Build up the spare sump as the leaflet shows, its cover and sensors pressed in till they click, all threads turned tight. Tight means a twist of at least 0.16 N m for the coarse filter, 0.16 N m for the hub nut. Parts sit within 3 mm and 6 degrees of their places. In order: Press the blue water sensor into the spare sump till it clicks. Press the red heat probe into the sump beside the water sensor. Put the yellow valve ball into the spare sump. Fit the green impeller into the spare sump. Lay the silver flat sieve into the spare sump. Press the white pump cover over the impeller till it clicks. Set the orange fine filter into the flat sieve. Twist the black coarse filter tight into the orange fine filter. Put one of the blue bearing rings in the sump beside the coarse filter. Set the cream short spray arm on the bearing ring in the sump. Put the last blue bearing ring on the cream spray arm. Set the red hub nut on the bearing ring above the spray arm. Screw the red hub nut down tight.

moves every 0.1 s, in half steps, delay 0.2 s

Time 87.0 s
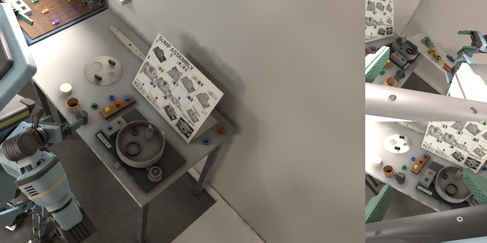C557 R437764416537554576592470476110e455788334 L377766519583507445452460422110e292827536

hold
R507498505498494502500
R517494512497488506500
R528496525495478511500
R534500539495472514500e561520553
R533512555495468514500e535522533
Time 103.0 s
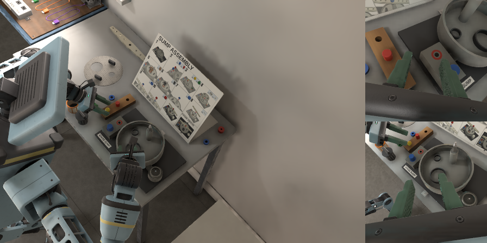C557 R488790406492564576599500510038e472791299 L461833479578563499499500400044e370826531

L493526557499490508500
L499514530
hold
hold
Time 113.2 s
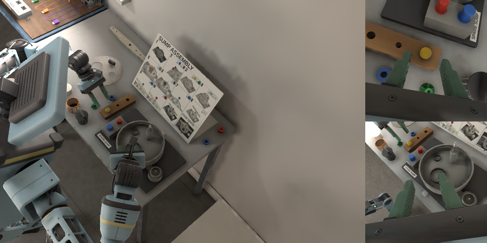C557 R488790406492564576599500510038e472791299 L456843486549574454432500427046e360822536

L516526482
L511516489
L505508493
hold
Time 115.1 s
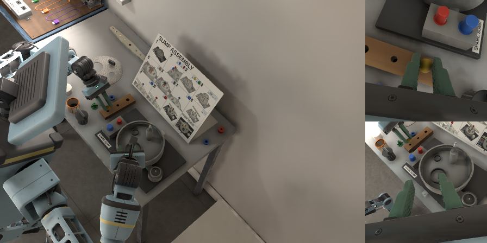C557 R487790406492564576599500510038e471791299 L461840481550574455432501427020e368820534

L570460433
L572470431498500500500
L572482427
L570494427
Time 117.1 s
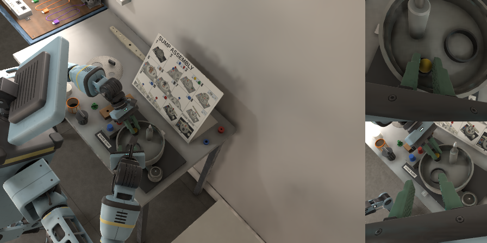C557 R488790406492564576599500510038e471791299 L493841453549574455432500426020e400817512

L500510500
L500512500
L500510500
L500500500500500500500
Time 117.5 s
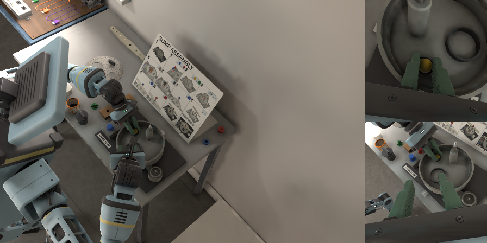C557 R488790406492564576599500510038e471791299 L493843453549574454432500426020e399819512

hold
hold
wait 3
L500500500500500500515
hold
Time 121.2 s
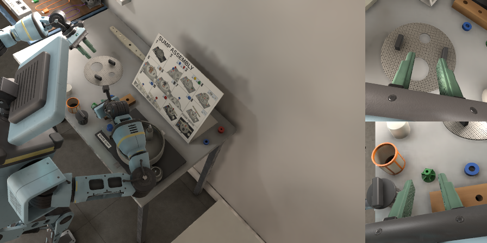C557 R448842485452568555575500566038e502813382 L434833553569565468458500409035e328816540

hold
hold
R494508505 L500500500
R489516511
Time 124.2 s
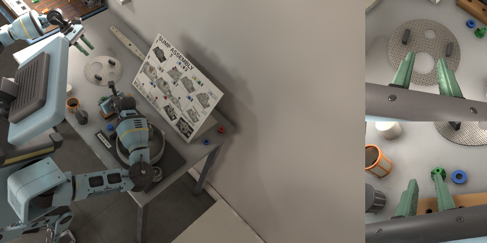C557 R455844494448568551570500572038e499815391 L433833555569565468459500409035e328816541

hold
hold
R493512509
R484524518
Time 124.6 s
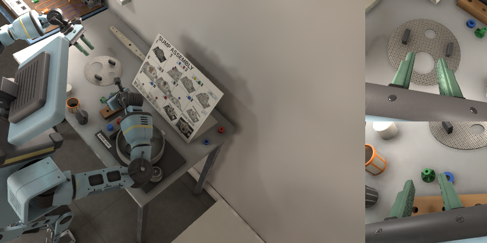C557 R458843495446568550568500573038e499815392 L433833555569565468459500409035e328816541

R474534523
R472536525
R474532524
R482524518
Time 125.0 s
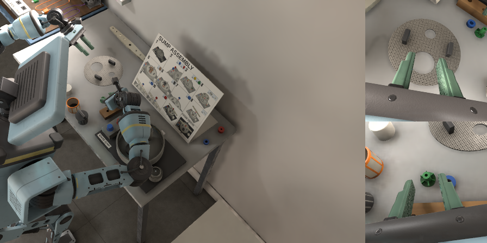C557 R453849500446568550568500573038e496818396 L433833555569565468459500409035e328816541

R491512509
hold
R500500500
R500500500500500500462
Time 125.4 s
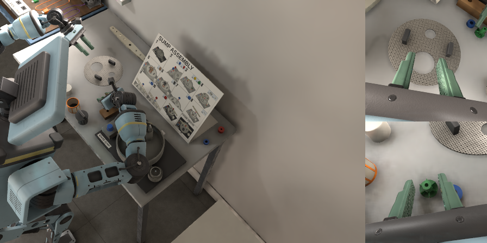C557 R451852502446568550568500573038e494820399 L433833555569565468459500409035e328816541

hold
hold
hold
hold
hold
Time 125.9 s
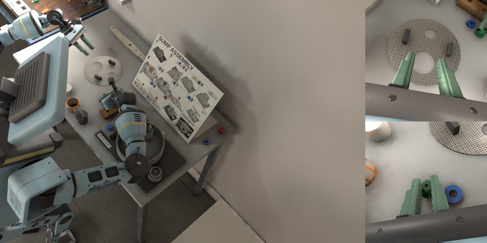C557 R451852502446568550568500573013e494820399 L433833555569565468459500409035e328816541

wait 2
R500484500
R500462500
R501434494500502500500
R503416486498506500500
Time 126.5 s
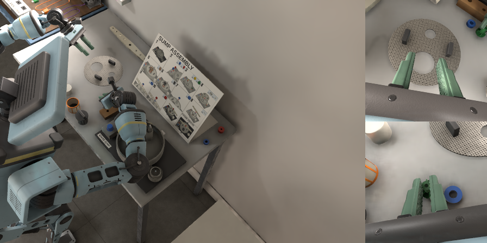C557 R451848502446568550568500573013e495818399 L433833555569565468459500409035e328816541

R515410468498514500500e525442470
R528418451498522498500
R542438434500528500500
R551458423500532500500
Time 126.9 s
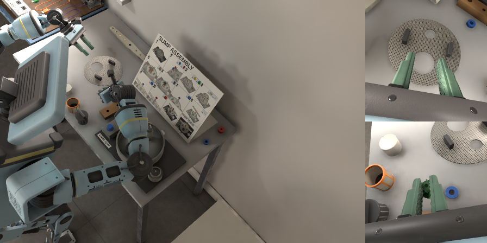C557 R454831496452569554575500566013e500807393 L433833555569565468459500409035e328815540

R558476416500536500500
R560486414500536500500
R562494414500534502500
R562498414500534500500
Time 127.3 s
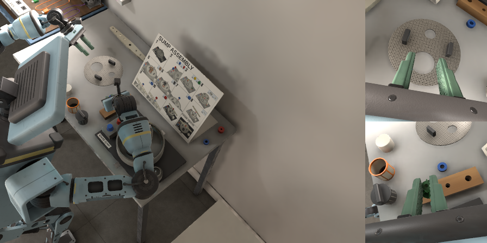C557 R466824479468569565589500545013e505802370 L433833555569565468459500409035e328815540

R564500414500534500500e490486390
R562500414500534500500e482484393
R564498412498534500500e474486394
R564498412498534500500e468486394
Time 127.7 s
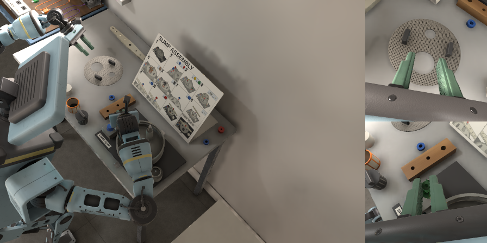C557 R479824460485568572598500521013e503800346 L433833555569565468459500409035e328816541

R562498412500532500500e460488397
R562498410500532500500e453488404
R562496412500532500500e447482410
R564500410498534500500
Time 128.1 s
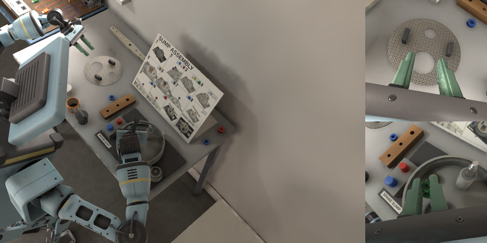C557 R494823438505568573600500493013e494797324 L433833555569565468459500409035e328816541

R564506410498534500500
R562514410500534500500
R558524414500534500500
R555534421500536500500
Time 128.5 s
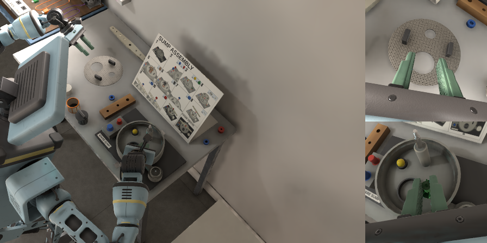C557 R506824422521568570596501471013e481794307 L433833555569565468459500409035e328816540

R543536442500528500500
R529532461500520498500
R512520481
R503506494500504500500
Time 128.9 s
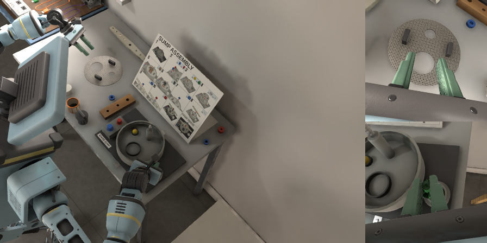C557 R516832408536568564587500451013e472791299 L433833555569565468459500409035e328816540

R500500500
hold
hold
R500504502
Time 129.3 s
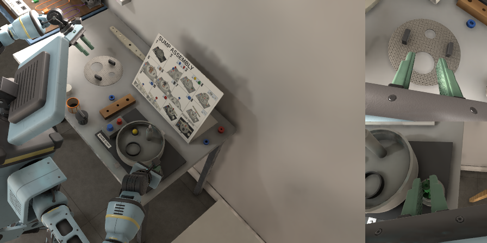C557 R516832408536568564587501451013e472791299 L433833555569565468459500409035e328815540

R500510504
R502512504
R502512504
R500510504
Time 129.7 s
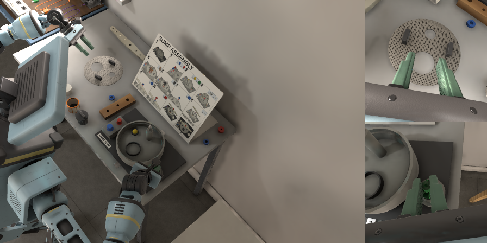C557 R516834408536568564587500451013e473791300 L433833555569565468459500409035e328815540

R500510504
R500510502
R500510502
R500510500
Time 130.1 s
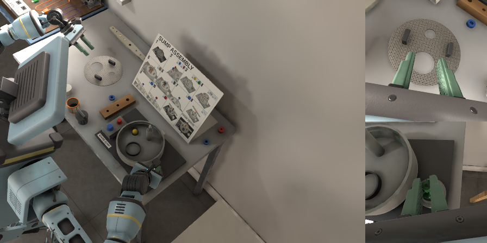C557 R516836409536568564587501451013e473791300 L433833555569565468459500409035e328815540

R500512500
R500512500
R500510500
R500510500
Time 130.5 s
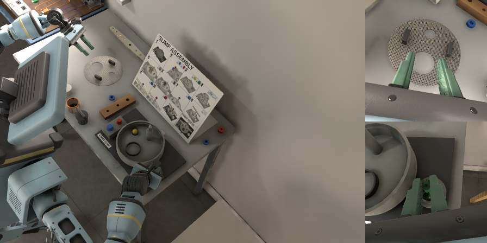C557 R516838409536568564587500451013e474792301 L433833555569565468459500409035e328815540

R500512500
R500512500
R500510500
R500510500
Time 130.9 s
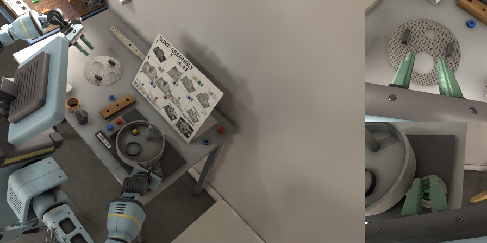C557 R516841409536568564587500451013e474792301 L433833555569565468459500409035e328815540

R500510500
hold
R500500500
hold
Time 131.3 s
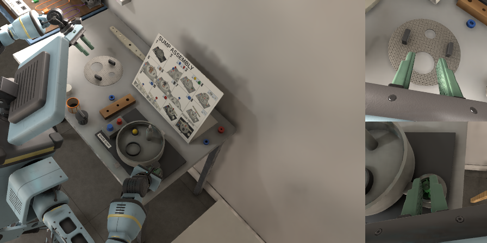C557 R516842409536568564587500451013e474792301 L433833555569565468459500409035e328815540

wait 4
R500500500500500500514
hold
hold
hold
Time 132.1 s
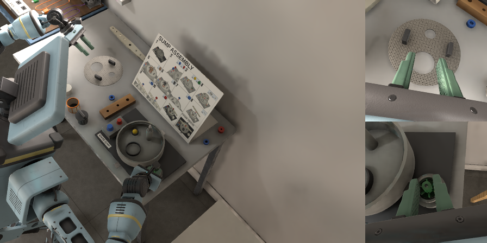C557 R516842409536568564587500451027e474792301 L433833555569565468459500409035e328815540

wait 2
R500482500 L517512508500502500500
R502460504 L534524519500506500500
R510436521500496500500 L551536527500510500500
R516420541500492498500 L557538531500510500500
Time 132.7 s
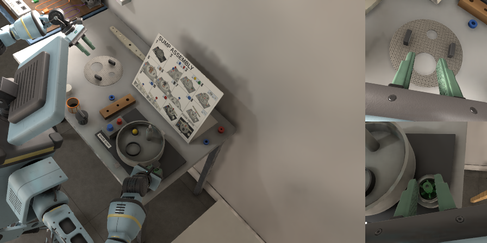C557 R516838409536568564587500451027e474792301 L436836557568565467457500410035e333817541

R522422560502488498500 L552536523500508502500
R527428574504486500525 L540528514502506502500
R529432580504484500500 L521516506
R527438578504484498500 L506504503500500500500
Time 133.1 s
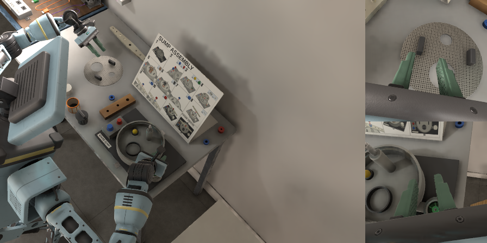C557 R521822421531567567591500458027e484794310 L447843562566566463451500413035e348818540

R520448562506486497500
R514462543504490498500
R508480521
hold
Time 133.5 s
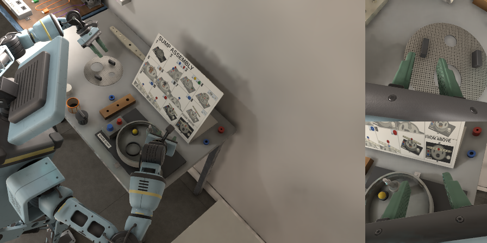C557 R526810435525565572595500468052e493797323 L448843563566566463451500413035e349818540

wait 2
R500500500
L502502500
L514510495
L529518489
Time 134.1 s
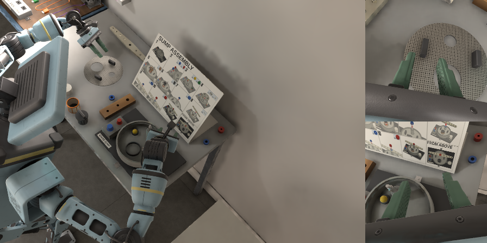C557 R526810435525565572595500468052e494797324 L448843563566566463451500413035e349818540

L539528482
L540534480
L532532481
L525524488
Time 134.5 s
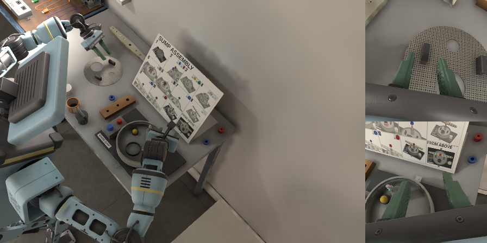C557 R526810435525565572595499467052e494797324 L454848560566566463451500413035e355821538

L513512493
hold
hold
L498500500500500500465
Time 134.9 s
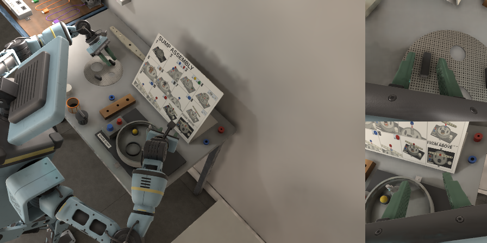C557 R526810435525565572595499467052e494797324 L458852558566566463451500413035e358822537

hold
L500500500
hold
hold
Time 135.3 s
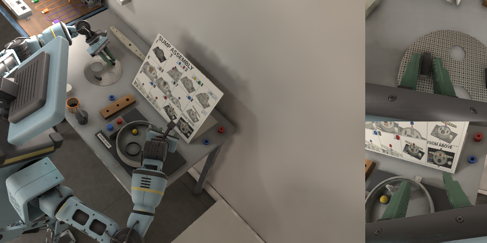C557 R526810435525565572595500467052e494797324 L458852558566566463451500413012e358822537

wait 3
L500482500
L502460500500498500500
L504428496500494500500
L507406491500488500500
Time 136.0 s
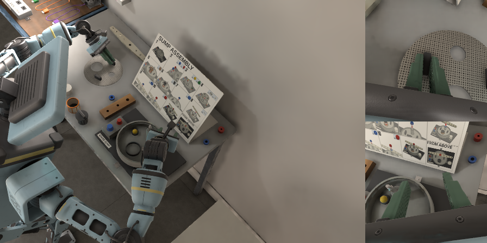C557 R526810435525565572595500467052e494797324 L458850558566566463451500413011e357820537

L512396481500480500500
L518400472500472500500
L519404468500466498500
L519408464500464498500
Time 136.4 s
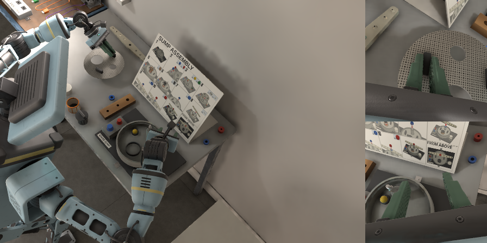C557 R526810435525565572595500467052e494797324 L460831554569566471461500408011e354813540

L519412462500462498500
L516416460500462500500
L511430467498470498500
L506448477498478498500
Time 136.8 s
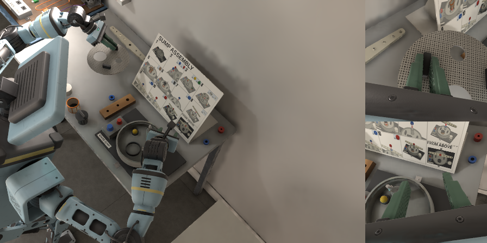C557 R526810435525565572595500467052e494797324 L464812547575565491487501401011e354805542

L503472490
L502490496
hold
hold
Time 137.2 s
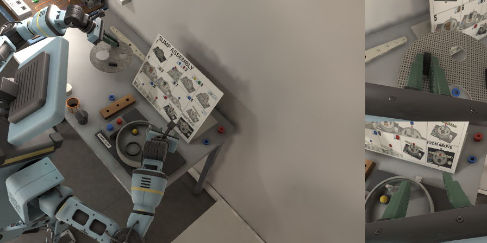C557 R526810435525565572595500467052e494797324 L466802542576565501500500400011e355801542

hold
L500500500500498500500 B499498500
B498494500
L500498498 B496490500
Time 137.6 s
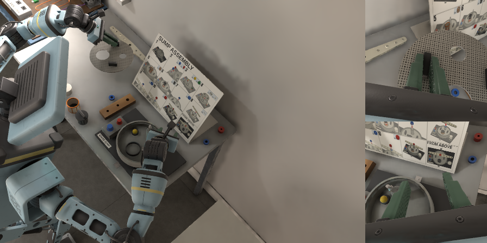C557 R526810435525565572595499467052e494797324 L466803542576565501501500400011e356801541

B494486500
B492482500
B491478500
B490474500
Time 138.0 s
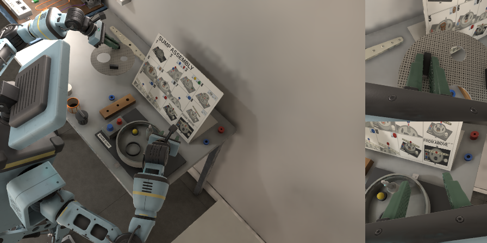C557 R528810429525565572595499467052e496797318 L467803536576565501501500400011e357801536

B489471500
B488469500
B487467500
B486465499
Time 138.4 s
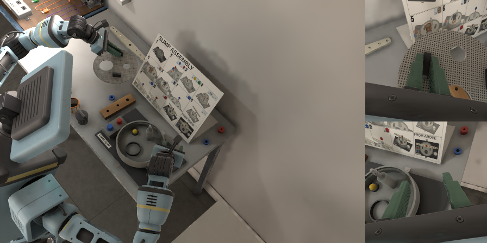C557 R532810417525565572595500467052e500797306 L472803524576565501501500400011e362801524

B485463499
B484462500
B484461500
B484461500
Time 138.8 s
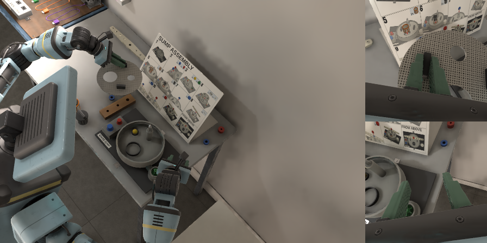C557 R538810401525565572595500467052e506797290 L478803508576565501501500400011e368801508

B485462500
B485463500
B486464500
B486465500
